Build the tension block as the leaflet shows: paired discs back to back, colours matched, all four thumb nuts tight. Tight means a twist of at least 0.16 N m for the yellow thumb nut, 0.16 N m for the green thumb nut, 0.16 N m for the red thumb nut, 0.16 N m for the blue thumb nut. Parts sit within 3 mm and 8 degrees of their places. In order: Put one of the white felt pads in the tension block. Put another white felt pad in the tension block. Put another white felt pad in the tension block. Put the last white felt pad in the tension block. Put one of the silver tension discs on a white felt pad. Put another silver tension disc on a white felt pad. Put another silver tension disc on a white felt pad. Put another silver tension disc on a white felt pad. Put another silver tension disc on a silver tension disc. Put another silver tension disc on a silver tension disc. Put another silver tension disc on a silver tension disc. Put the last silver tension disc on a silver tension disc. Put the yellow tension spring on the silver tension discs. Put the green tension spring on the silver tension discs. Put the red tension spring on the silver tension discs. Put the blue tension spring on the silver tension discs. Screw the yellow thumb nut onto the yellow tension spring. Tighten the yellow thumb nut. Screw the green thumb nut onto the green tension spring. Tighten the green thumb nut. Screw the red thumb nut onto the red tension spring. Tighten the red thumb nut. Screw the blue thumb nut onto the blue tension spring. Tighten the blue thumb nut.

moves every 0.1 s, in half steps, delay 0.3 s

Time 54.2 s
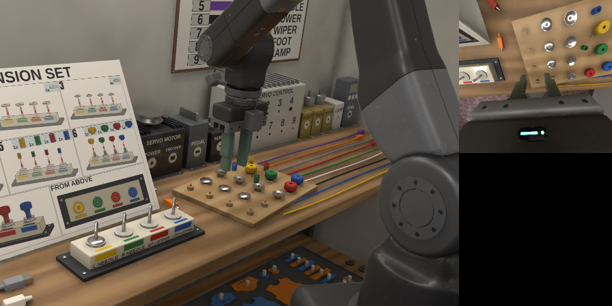C520 R518605511500600500568500573037e539477456

R504530501
R502514498
hold
R500498498
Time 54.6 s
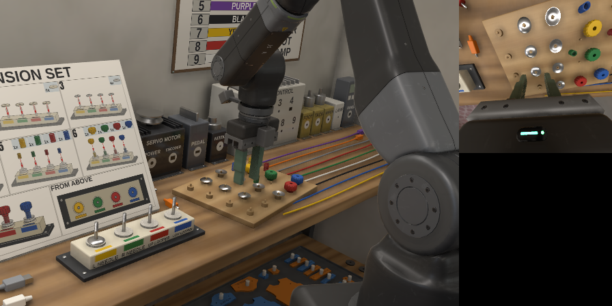C520 R522615516500600500568500573037e537482463

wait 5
R500498498
hold
hold
hold
R500500498
R502504498
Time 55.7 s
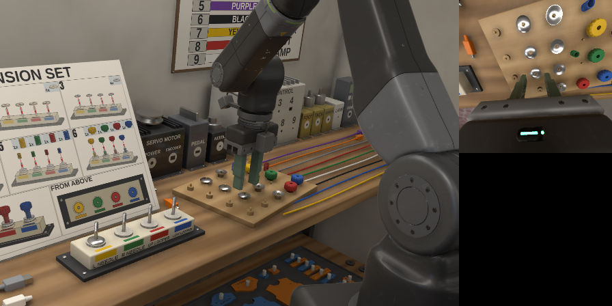C520 R522616516500600500568500573037e536483463

R502508498
R502510498
R500510498
R500510498
R500510498
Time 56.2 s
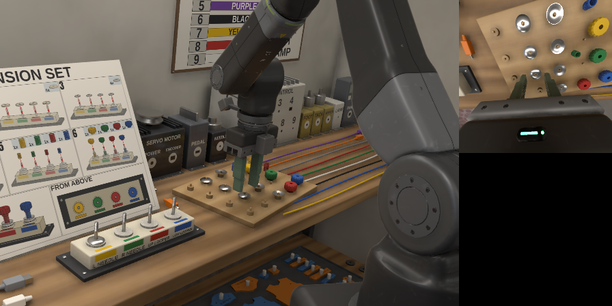C520 R523618516500600500568500573037e536483464

R502510498
R502510500
R502510500
hold
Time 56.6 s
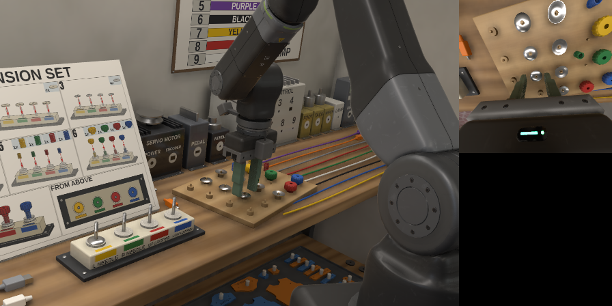C520 R522621516500600500568500573037e535485465

R500500498
R500498498500500500477
hold
hold
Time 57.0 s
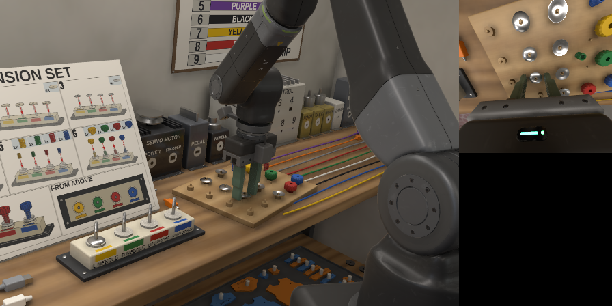C520 R522622516500600500568500573037e535486466

hold
hold
hold
hold
hold
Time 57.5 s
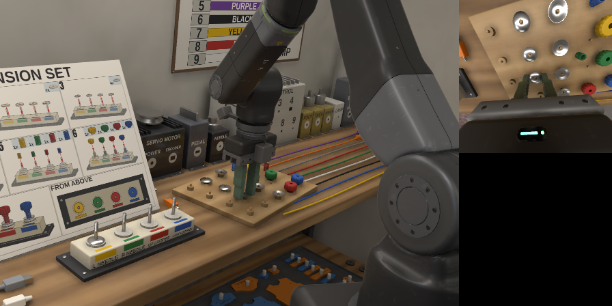C520 R522622516500600500568500573026e535486466

R502486498
R500468498
R497446493
R490430484
R475432468
R457446451
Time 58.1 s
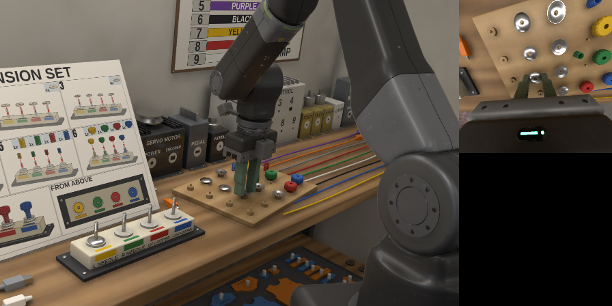C520 R522617516500600500568500573026e537482462

R444468434
R436486421
R430496418
R430498418
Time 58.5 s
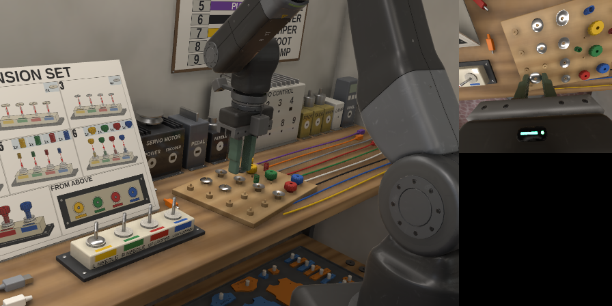C520 R515604507500600500568499573026e537475450

R432500418
R432500418
R432498418
R432498418
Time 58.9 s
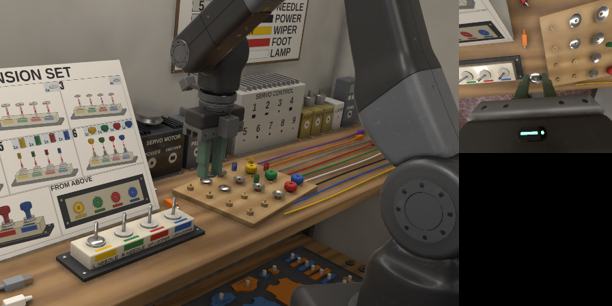C520 R499604490501600500568499573026e530473439

R432500418
R434502421
R442504432
R454508446
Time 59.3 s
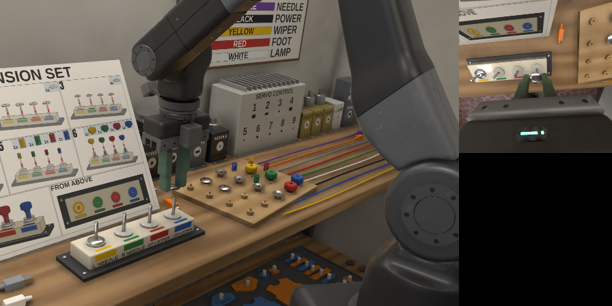C520 R482604469501600501568499573026e524473430

R471514465
R487518482
R495510493
hold
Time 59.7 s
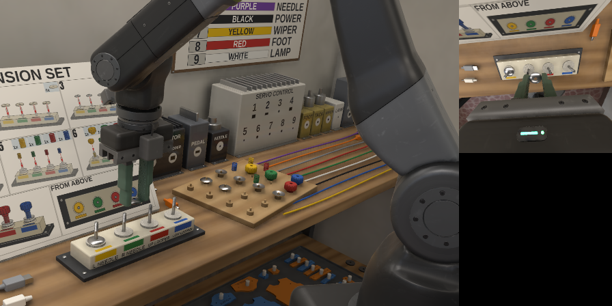C520 R472605458501600500568499573026e518475424

hold
hold
R502500500
hold
hold
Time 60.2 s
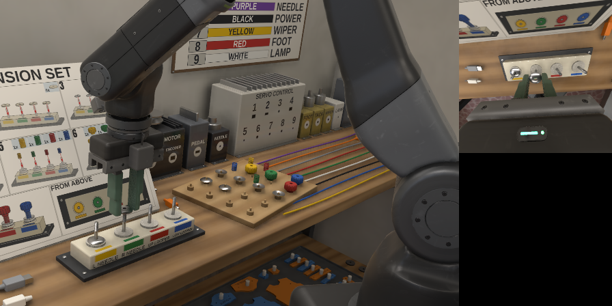C520 R470607457500600500568500573026e517475424

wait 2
R504500501
R504504501
R502508500
R502510498
R502510498
R502508500
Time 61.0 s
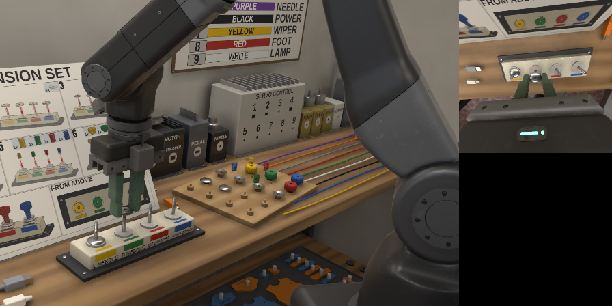C520 R471609457500600500568500573026e516476424

R502508500
R502510500
R502510498
R502510498
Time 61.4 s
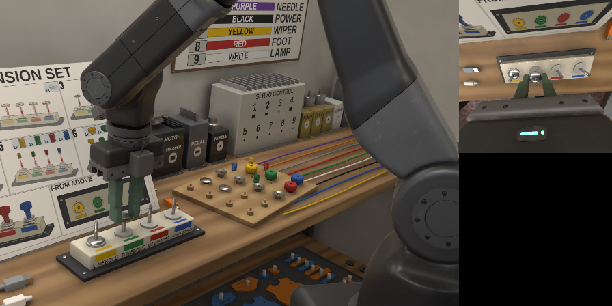C520 R471611457500600500568500573026e515477425

R502510500
R502510500
R502510500
R502510498
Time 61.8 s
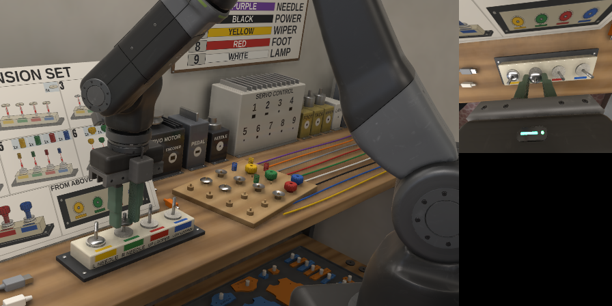C520 R471613457500600500568500573026e513478425

R502510498
R502508500500500500511
hold
hold
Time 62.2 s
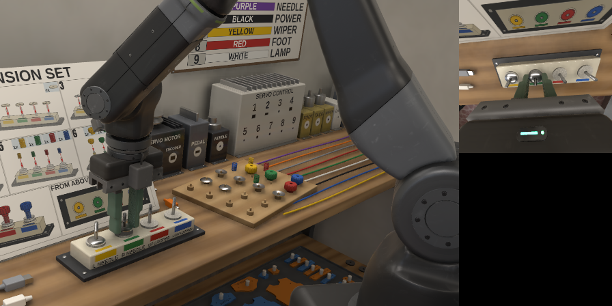C520 R471616457500600500568500573026e511480426

hold
hold
hold
hold
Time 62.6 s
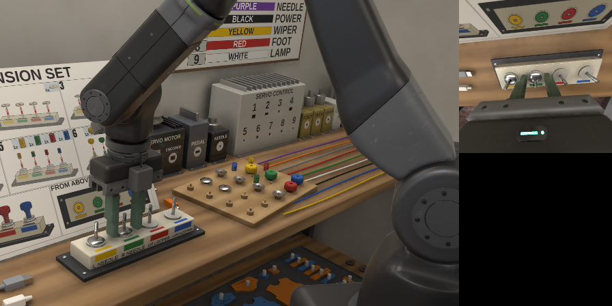C520 R471616457500600500568500573037e511480426

hold
R500486498
R502470498
R504454501
R507444507
R518450525
R531464547
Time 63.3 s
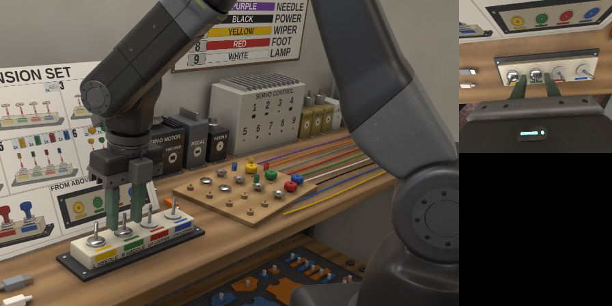C520 R471611457500600500568500573037e515477425

R542480569
R552490583
R557496588
R559498588
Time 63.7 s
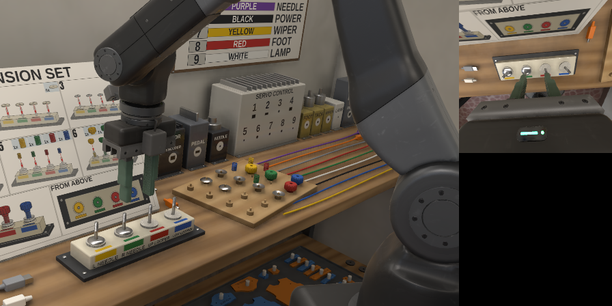C520 R477603466500600500568500573037e522473428

R559498588502500500500
R557498588
R557500588
R559500588
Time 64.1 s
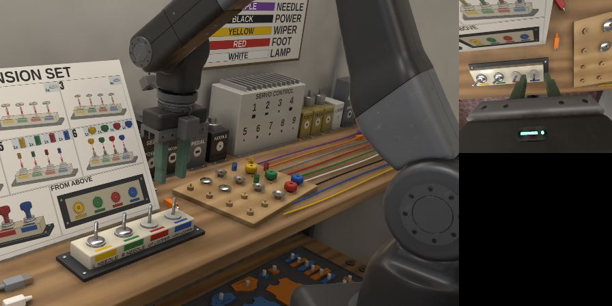C520 R489602486500600500568500573037e527474438

R557498590
R557502588
R552516579
R546532568
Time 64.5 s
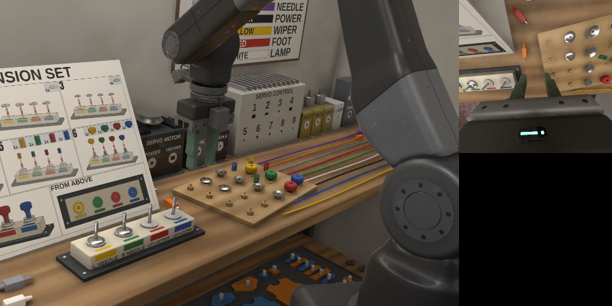C520 R502602506500600500568500573037e532476450

R533546548
R520554527
R508544511
R502530502
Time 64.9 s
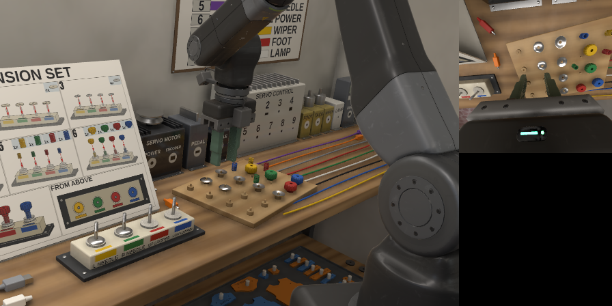C520 R511609521500600500568500573037e534483461

R500514498
hold
hold
hold
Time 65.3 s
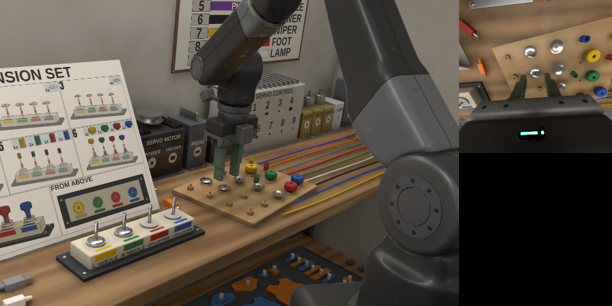C520 R512616523500600500568500573037e532487466

hold
R502500498
R502504498
R502508498
R502508498
R502508498
R502510498
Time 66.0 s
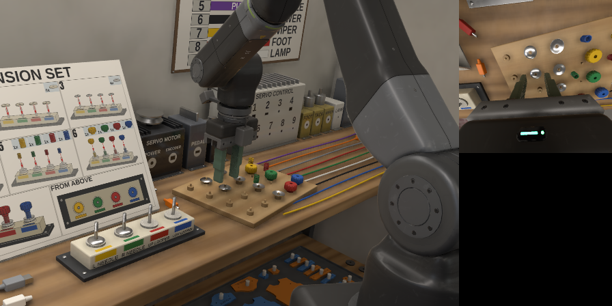C520 R512617523500600500568500573037e531488466

R502512500
R500510500
R500510498
R500508498
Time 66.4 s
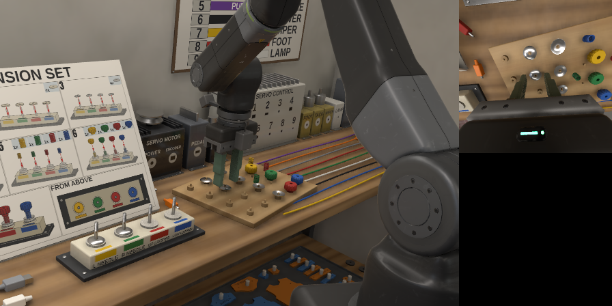C520 R513620523500600500568500573037e531489468

R502506498
hold
hold
R500498498500500500477
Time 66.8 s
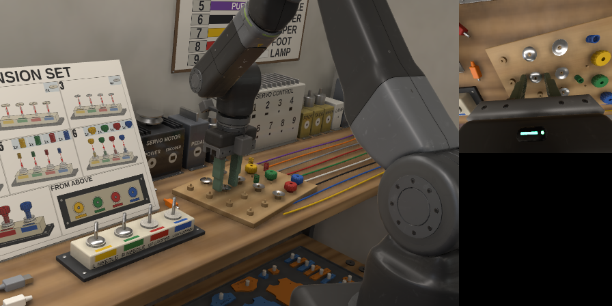C520 R512622523500600500568500573037e530490468

hold
hold
hold
hold
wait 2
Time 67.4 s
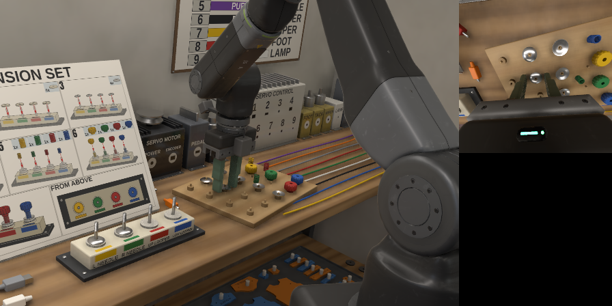C520 R512622523500600500568500573026e530490468

hold
R502484498
R502468498
R499446494
R492432485
R481434465
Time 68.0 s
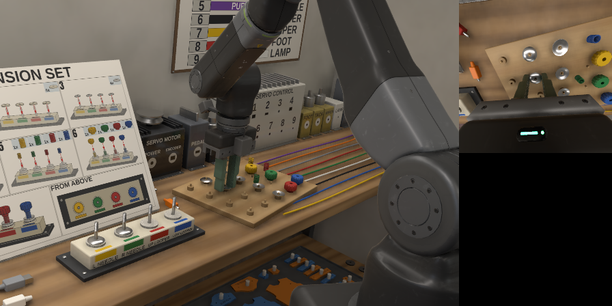C520 R512620523500600500568500573026e531488467

R470446445
R459466427
R453484412
R450494407
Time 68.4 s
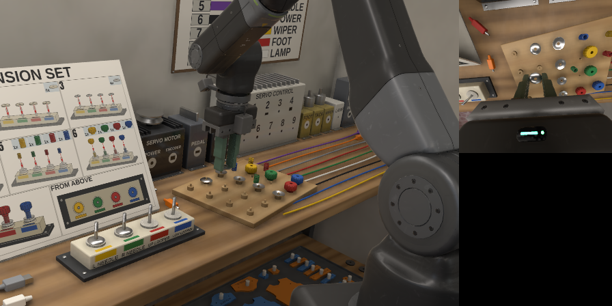C520 R509607518500600501568499573026e533480456

R450498407
R450498407
R450500407
R450500409
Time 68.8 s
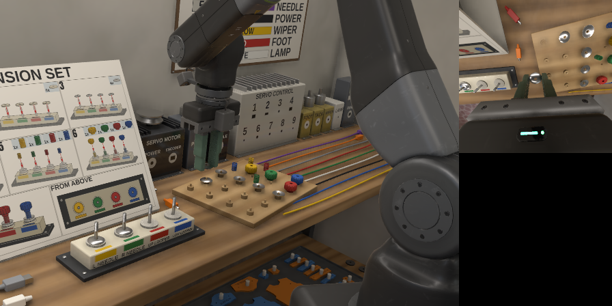C520 R498603499500600501568499573026e529475444

R451500411
R458504422
R467510438
R480514460
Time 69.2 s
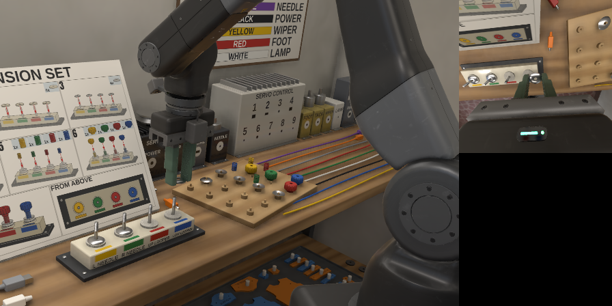C520 R487604479501600501568499573026e525473433

R491516480
R499510494
hold
hold
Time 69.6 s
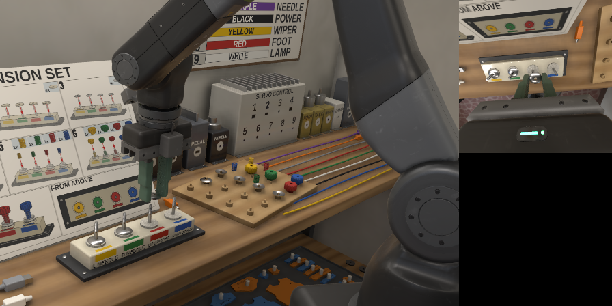C520 R480606467500600501568499573026e521474429

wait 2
R502500498
R502502498
R502506500
R502508500
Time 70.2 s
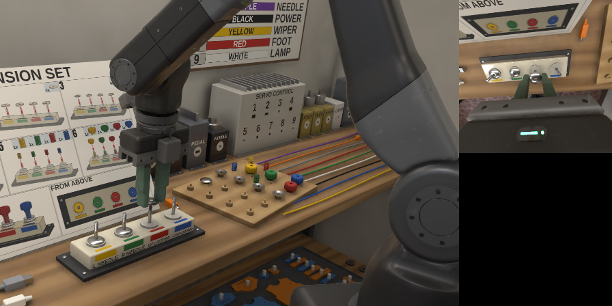C520 R480607466500600500568500573026e521474429

R502510500
R502510498
R502510498
R502510498
